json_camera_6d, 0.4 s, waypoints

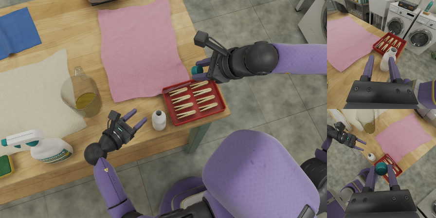R 90 -96 711, -59 3 80, 28 -93 23, 26. L -79 24 891, 63 -58 52, 76 60 -26, 34. Camera 994, 0 -33 -94
{"right": {"position": [0.090, -0.096, 0.711], "rotation": [-0.757, -0.360, -0.546, 0.275, -0.933, 0.233], "gripper": 0.026}, "left": {"position": [-0.079, 0.024, 0.891], "rotation": [0.163, -0.559, -0.813, 0.761, 0.596, -0.257], "gripper": 0.034}}

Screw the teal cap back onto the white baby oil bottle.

{"right": {"position": [0.090, -0.096, 0.711], "rotation": [-0.757, -0.360, -0.546, 0.275, -0.933, 0.233], "gripper": 0.000}, "left": {"position": [-0.065, 0.043, 0.922], "rotation": [0.135, -0.431, -0.892, 0.553, 0.780, -0.293], "gripper": 0.068}}
